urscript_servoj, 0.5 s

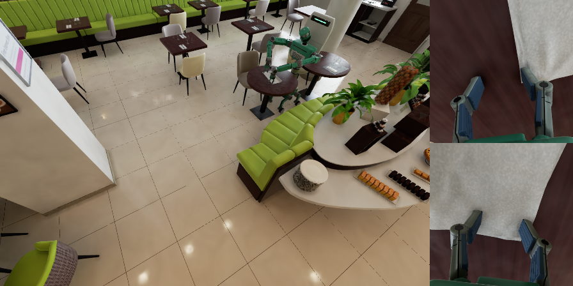R joints 105 22 49 90 -74 -56 -20, 541 -176 762, 0 0 -100, 98 -20 0, 57. L joints 93 1 54 42 -61 -67 -69, 677 115 763, 3 -1 -100, -97 24 -3, 57. Torso joints 239. Base. Camera 2725 1856 2427, -31 -53 -79, -87 49 2
servoj([1.8353, 0.3811, 0.8624, 1.5757, -1.2867, -0.9772, -0.3504]) # right
rq_move(131) # right
servoj([1.6150, 0.0245, 0.9448, 0.7280, -1.0660, -1.1733, -1.2117]) # left
rq_move(130) # left
set_torso([0.239])
set_base([0.000, 0.000, 0.0000])

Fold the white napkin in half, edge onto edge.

servoj([1.8380, 0.3872, 0.8546, 1.5833, -1.2870, -0.9706, -0.3259]) # right
servoj([1.6105, 0.0250, 0.9428, 0.7305, -1.0692, -1.1630, -1.2095]) # left
